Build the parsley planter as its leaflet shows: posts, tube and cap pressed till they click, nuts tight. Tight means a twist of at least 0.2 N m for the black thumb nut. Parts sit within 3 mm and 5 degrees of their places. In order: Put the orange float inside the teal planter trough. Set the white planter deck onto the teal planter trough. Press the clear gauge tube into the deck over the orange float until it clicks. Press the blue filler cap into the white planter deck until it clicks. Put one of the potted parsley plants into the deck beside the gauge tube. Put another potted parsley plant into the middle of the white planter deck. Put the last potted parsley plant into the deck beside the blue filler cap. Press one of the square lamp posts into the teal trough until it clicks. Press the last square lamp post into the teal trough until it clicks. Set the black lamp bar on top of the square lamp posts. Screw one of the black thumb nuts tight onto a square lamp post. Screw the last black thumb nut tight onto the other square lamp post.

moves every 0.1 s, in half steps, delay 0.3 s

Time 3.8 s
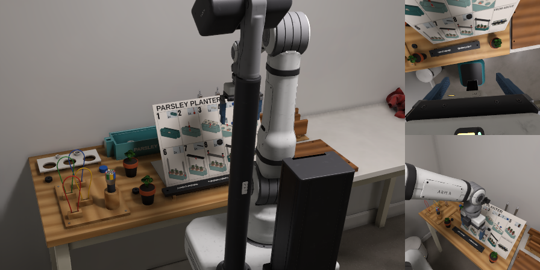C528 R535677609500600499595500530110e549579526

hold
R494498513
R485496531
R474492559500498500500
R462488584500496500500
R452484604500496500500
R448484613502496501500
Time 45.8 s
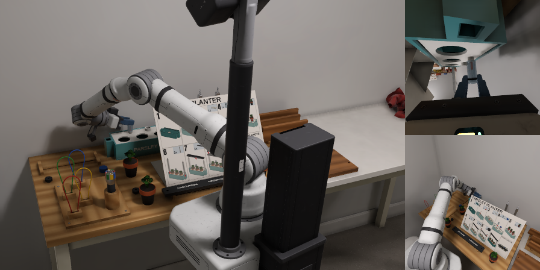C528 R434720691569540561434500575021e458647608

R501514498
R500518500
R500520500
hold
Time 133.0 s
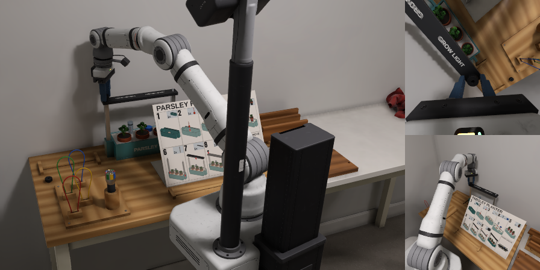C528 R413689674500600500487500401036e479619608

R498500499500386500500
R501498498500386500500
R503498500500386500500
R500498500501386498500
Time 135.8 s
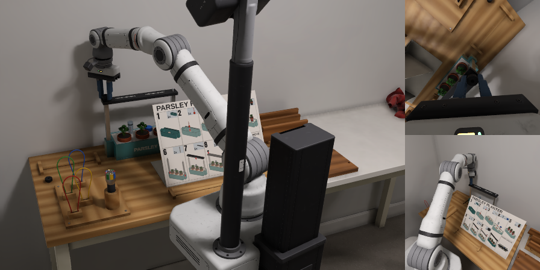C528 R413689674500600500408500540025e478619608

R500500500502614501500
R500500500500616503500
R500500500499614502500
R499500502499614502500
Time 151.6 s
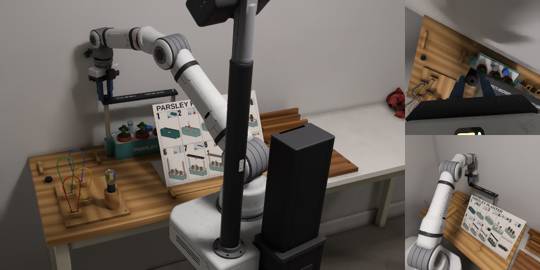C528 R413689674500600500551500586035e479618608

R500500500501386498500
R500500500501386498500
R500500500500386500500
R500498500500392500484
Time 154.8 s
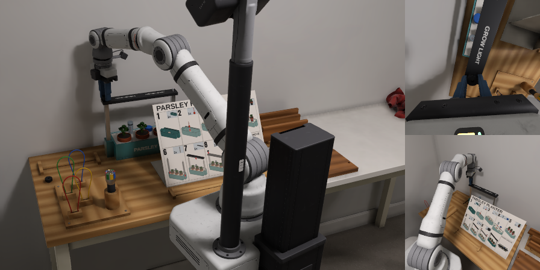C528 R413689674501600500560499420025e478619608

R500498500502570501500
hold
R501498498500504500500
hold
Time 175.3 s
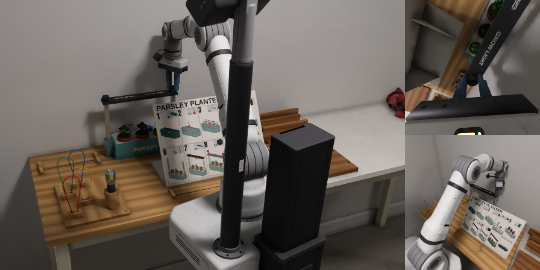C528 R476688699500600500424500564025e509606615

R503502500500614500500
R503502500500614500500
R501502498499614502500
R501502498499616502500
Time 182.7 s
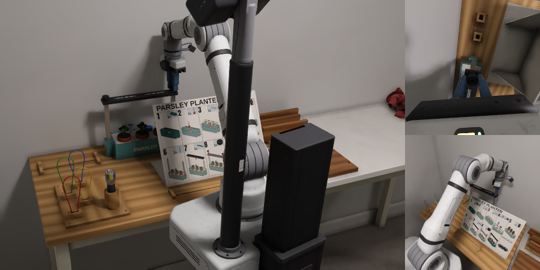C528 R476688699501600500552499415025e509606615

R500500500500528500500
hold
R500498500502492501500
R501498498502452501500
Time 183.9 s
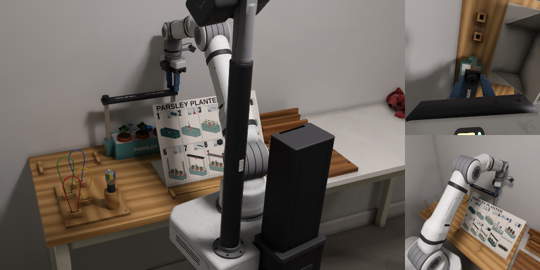C528 R476688700500600500570500428035e509606615

R501498498498382499500
R500498500501384498500
R500502500501384498500
R500500500501384498500
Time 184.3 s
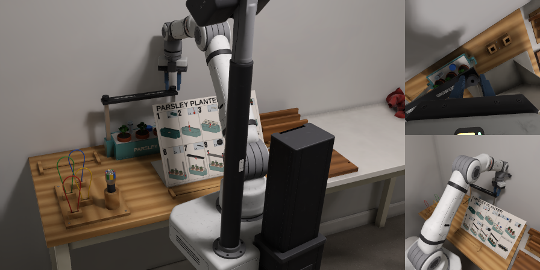C528 R476688699500600500600500505035e509606615

R500500500498384499500
R500500500498382499500
R500500500501382498500
R501498498503384500500
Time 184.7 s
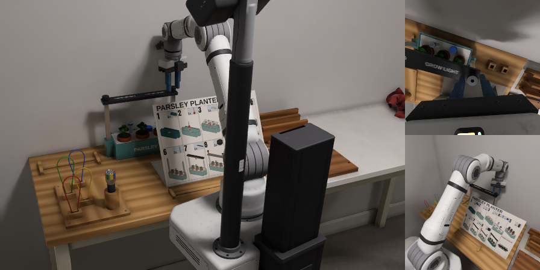C528 R476688699500600500563500578035e509606615

R501498498500392500484
R500500500500430500500
R500500500500472500500
hold
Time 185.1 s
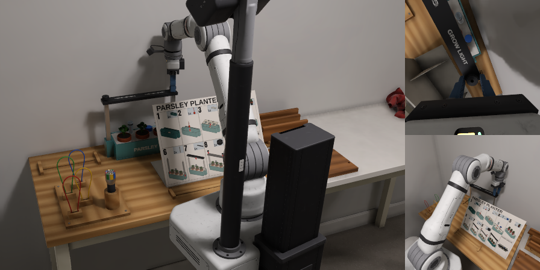C528 R476688699500600500484500599035e509606615

hold
R500498500
R500498500500508500493
R500498500500548500504
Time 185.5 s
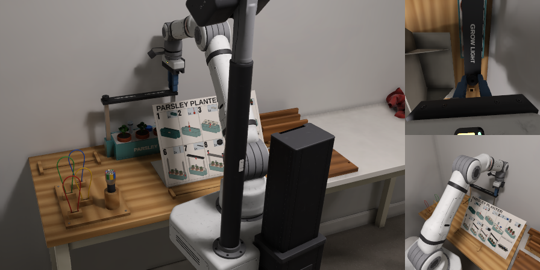C528 R476688699500600500454500589025e509606615

R500498500500590500500
R500498500500612500500
R500498500499616502500
R500498500499616502500
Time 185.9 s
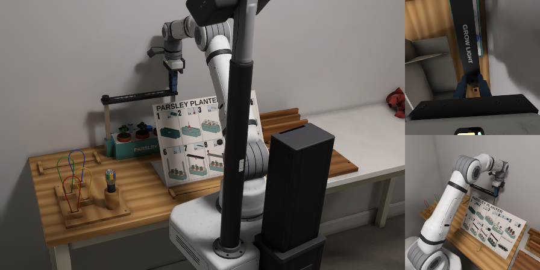C528 R476688699500600500475500597025e509606615

R500498500500616503500
R500498500500618503500
R500498500499618502500
R500498500499616502500
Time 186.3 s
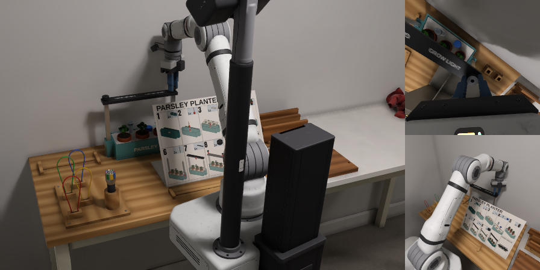C528 R476688699500600500555500584025e509606615

R500498500500616503500
R500498500502618501500
R500498500500618503500
R500498500500616503500
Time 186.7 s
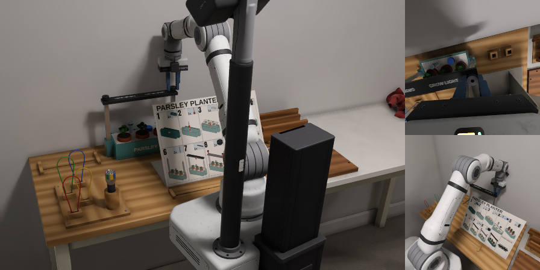C528 R476688699500600500599500515025e509606615

R500498500500616503500
R500498500502618501500
R500498500502618501500
R500498500500616503500
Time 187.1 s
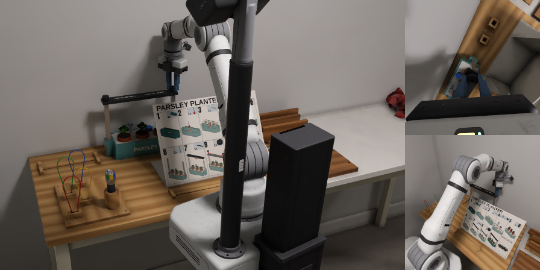C528 R476688699500600500577500436025e509606615

R502498501500608503510
R503498500500570500500
R501498498500528500500
hold
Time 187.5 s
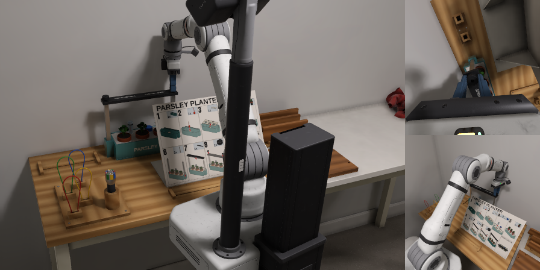C528 R475688699500600500503500400025e509606615

hold
hold
R500498500501454498500
R500498500501406498500
R500500500500384500500
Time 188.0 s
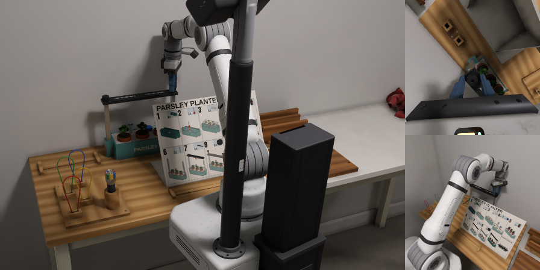C528 R476688699500600500482500402035e509606615

R500500500500384500500
R500500500500384500500
R501500498501382498500
R501500498501382498500
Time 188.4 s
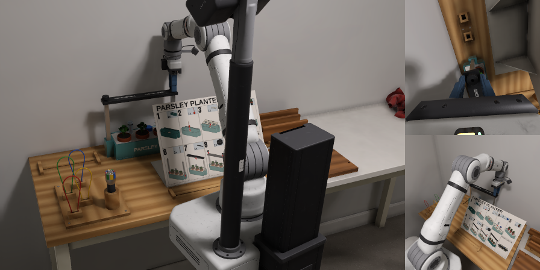C528 R475688699500600500534500406035e509606615

R500500500500384497500
R500500500500384497500
R500500500500384500500
R500498500500382500500
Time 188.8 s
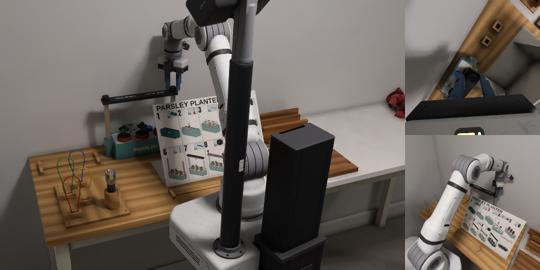C528 R476688699500600500593500463035e509606615

R501498498501382498500
R500500500501384498500
R500500500500384497500
R500500500500384497500
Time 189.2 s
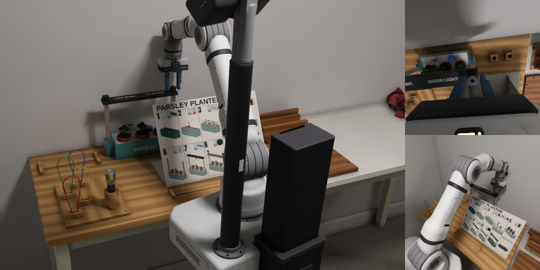C528 R476688699500600500589500545035e509606615

R500500500500382500500
R501498498500382500500
R501498498500392500484
R500500500501430498500
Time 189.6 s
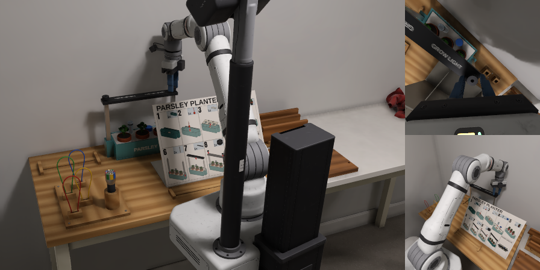C528 R476688699500600500526500597035e509606615

hold
R500500500500496500500
R500500500500508500500
R500500500500546500493
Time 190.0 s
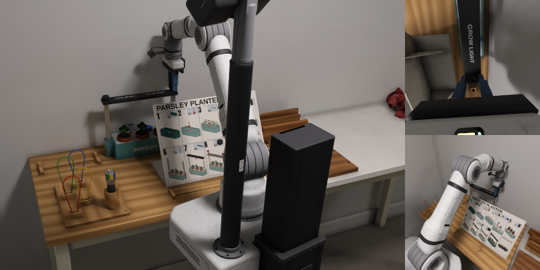C528 R476688699500600500456500590025e509606615

R500500500500590500504
R500500500499612502500
R500500500500616503500
R500500500500618503500
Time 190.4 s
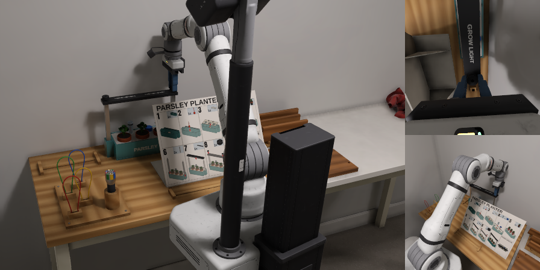C528 R476688699500600500466500594025e509606615

R500500500499618502500
R500500500499616502500
R500500500499616502500
R500500500500618503500
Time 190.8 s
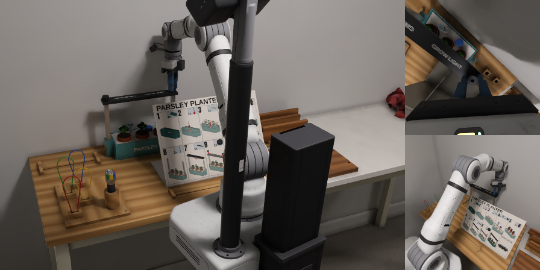C528 R476688699500600500546500589025e509606615

R500500500500618503500
R500500500500616503500
R500500500500616503500
R500500500500618503500
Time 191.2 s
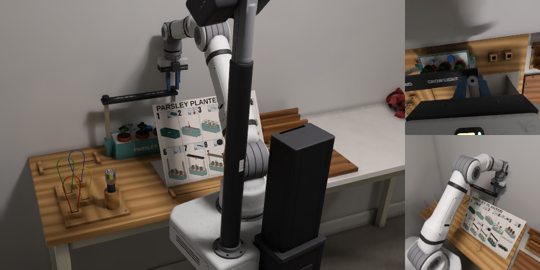C528 R476688699501600500597499525025e509606615

R500500500500618503500
R500498500500616503500
R500498500502616501500
R500498500502618501500
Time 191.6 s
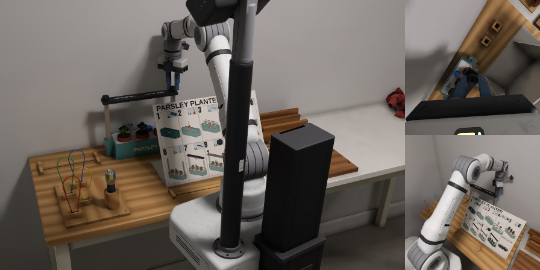C528 R476688699501600500583499444025e509606615

R500498500502610501510
R500498500502570501500
hold
R500500500502504501500
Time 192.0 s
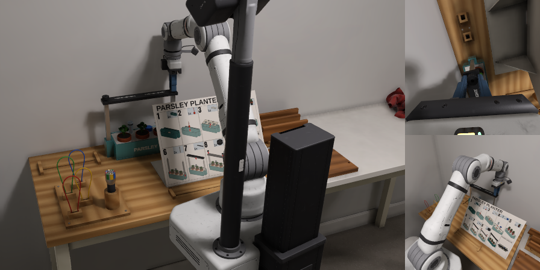C528 R476688699500600499513499401025e509606616

R500500500500492500500
R501500498500454500500
R501500498501410498500
R500500500501388498500
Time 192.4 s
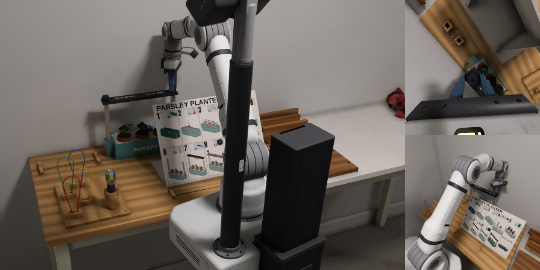C528 R475688699500600500482500402035e509606615

R500500500500384500500
R500500500498384499500
R501500498500382497500
R498500499501382498500
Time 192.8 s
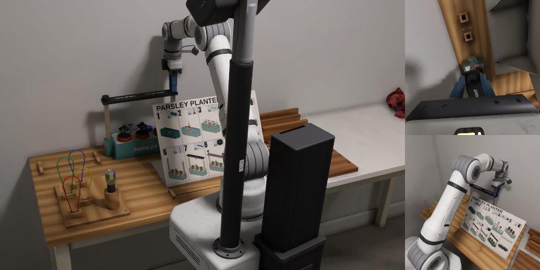C528 R476688699500600500534500406035e509606615

R500498500500384500500
R502498501500384500500
R500500500500382500500
R498500499501382498500
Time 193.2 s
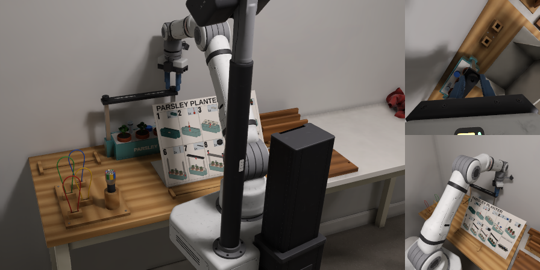C528 R475688699500600500593500463035e509606615

R501500498501384498500
R501500498501384498500
R500500500500384497500
R500498500500384497500
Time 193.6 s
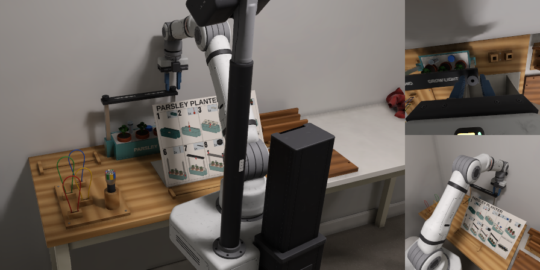C528 R475688699500600500589500545035e509606615

R500500500500382500500
R503500500500382500500
R501500498501392498484
R500498500501430498500
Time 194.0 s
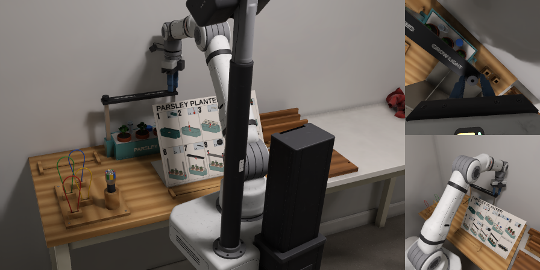C528 R475688699500600500526500597035e509606615

R498498499500472500500
R500500500
hold
hold
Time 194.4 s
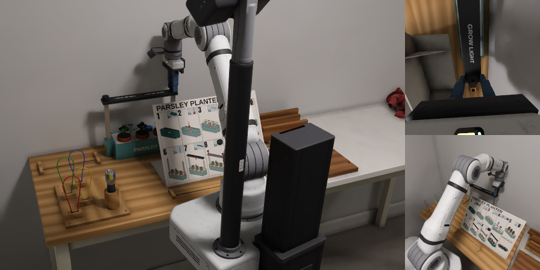C528 R476688699500600500456500590032e509606615

R500500500500508500493
R500500500500548500504
R500500500499590502500
R500500500499612502500
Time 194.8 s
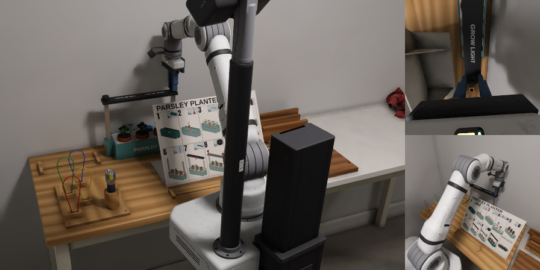C528 R476688699500600500455500589025e509606615

R500500500499616502500
R500500500499616502500
R500500500500616503500
R500500500500618503500
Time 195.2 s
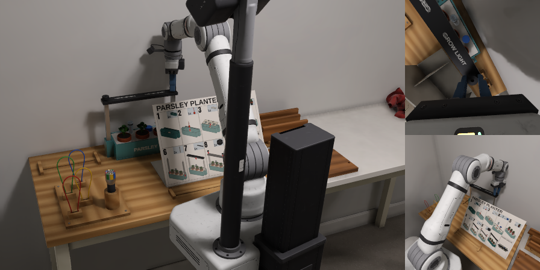C528 R476688699500600500516500599025e509606615

R500500500500618503500
R500500500499618502500
R500500500499616502500
R500500500500616503500
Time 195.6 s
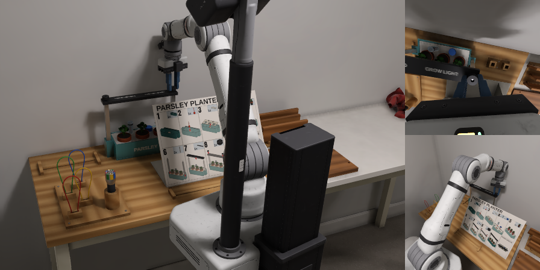C528 R476688699500600500585500553025e509606615

R500500500500616503500
R500500500500618503500
R500500500500618503500
R500500500500618503500
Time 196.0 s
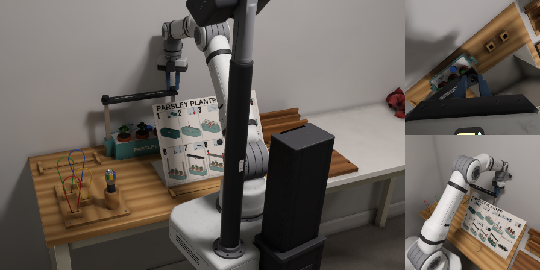C528 R476688699501600500596499473025e509606615

R500500500502616501500
R500500500502616501500
R500500500502610501511
R500500500502570501500
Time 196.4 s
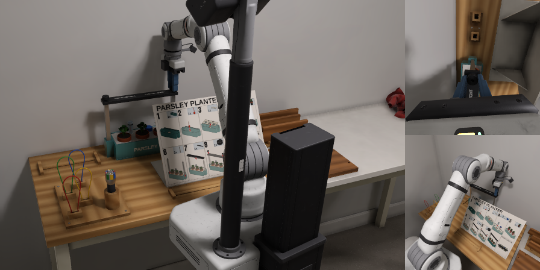C528 R476688699500600499543499410025e509606616

R500500500502528501500
hold
hold
hold
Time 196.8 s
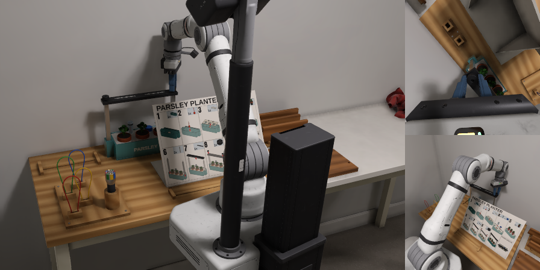C528 R476688699500600499483499402031e509606616

R500500500500452500500
R500500500500406500500
R501500498501384498500
R501498498501382498500
R500498500501382498500
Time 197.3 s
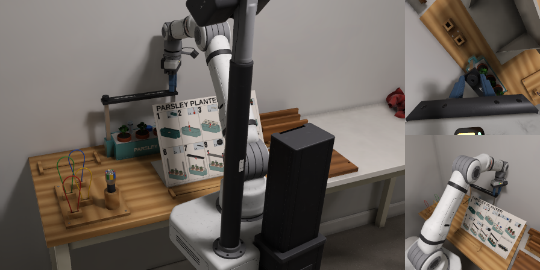C528 R476688699500600500493500400036e509606615

R500500500498384499500
R500500500498384499500
R500500500500384500500
R500498500501384498500
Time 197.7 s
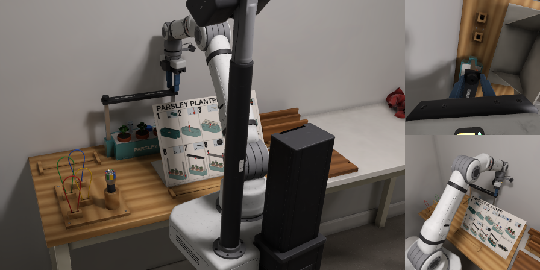C528 R476688699500600500570500429036e509606615

R501500498501382498500
R500500500500382500500
R500500500500384500500
R500500500501384498500
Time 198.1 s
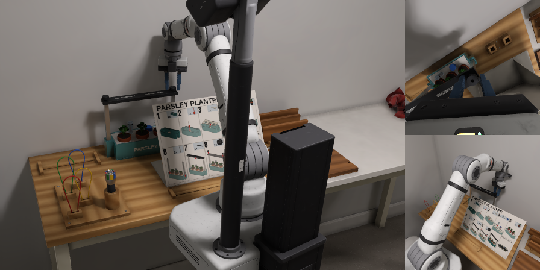C528 R476688699500600500600500504036e509606615

R501500498501384498500
R501498498500382497500
R500498500500382497500
R500500500500384500500
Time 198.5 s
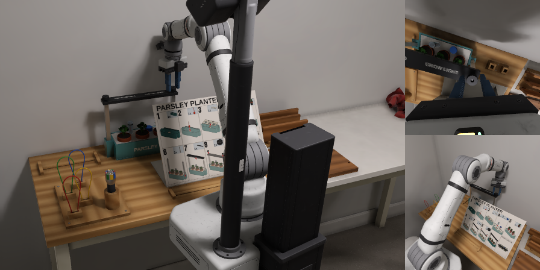C528 R476688699500600500563500578036e509606615

R500500500500392500483
R500500500500430500500
R500500500500472500500
hold
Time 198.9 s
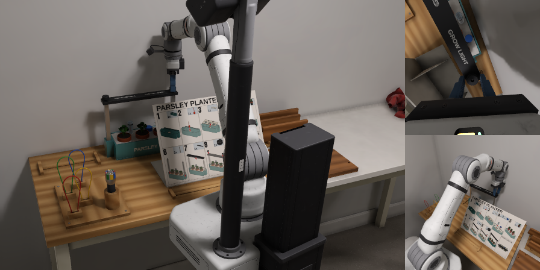C528 R475688699500600500484500599036e509606615

hold
hold
R500498500501508498493
R500498500500548500504
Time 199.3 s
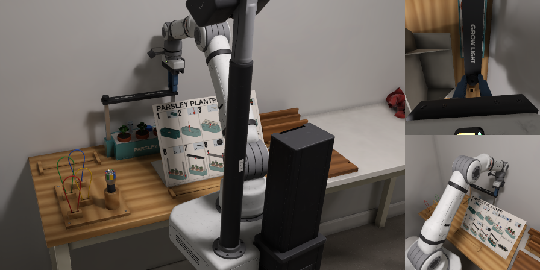C528 R476688699500600499454500589025e509606615

R500498500500590500500
R500498500502612501500
R501498498502616501500
R500498500502616501500
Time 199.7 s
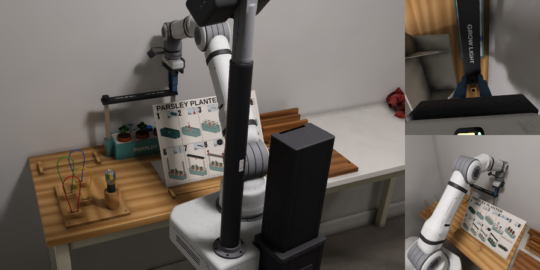C528 R476688699500600500466500594025e509606615

R500498500499616502500
R500498500499618502500
R501498498502618501500
R501498498502616501500
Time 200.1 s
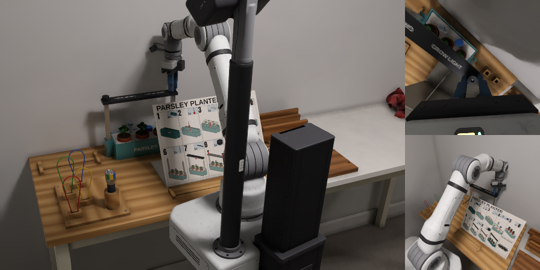C528 R476688699500600500546500589025e509606615

R500498500500616503500
R500498500499618502500
R501498498499618502500
R501498498500616503500
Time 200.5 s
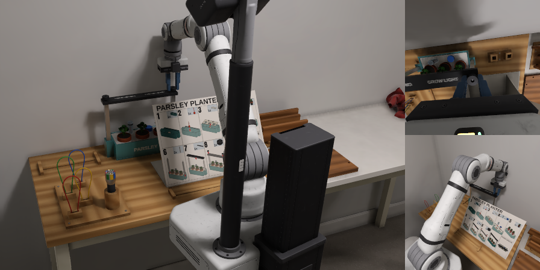C528 R476688699500600500597500525025e509606615

R500498500500616503500
R500498500500618503500
R500498500500618503500
R500498500502616501500
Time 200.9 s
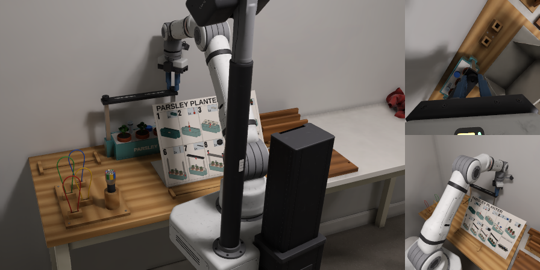C528 R476688699500600500583500444025e509606615

R500498500502608501510
R500498500502570501500
R500498500502528501500
hold
